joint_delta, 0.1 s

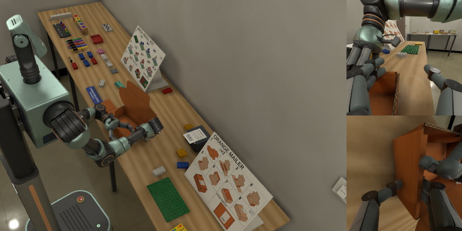R joints 19 -7 73 29 -91 -93, 517 -51 796, 0 58 -81, -10 81 58, 6, tips 0 -11 142, 12 12 145, -12 12 145. L joints -2 -8 78 77 -81 -16, 416 -53 848, 11 -99 -11, -99 -10 -6, 83, tips 0 52 146, 12 -50 147, -12 -48 146. Torso joints 745. Base. Camera -194 -1079 2158, 49 53 -69, 77 -63 6

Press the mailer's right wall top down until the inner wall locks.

R502500498508497502494t500521488i500484493m500479490 L510504461494505507502t500500500i500500500m500494500 T499 B500500500
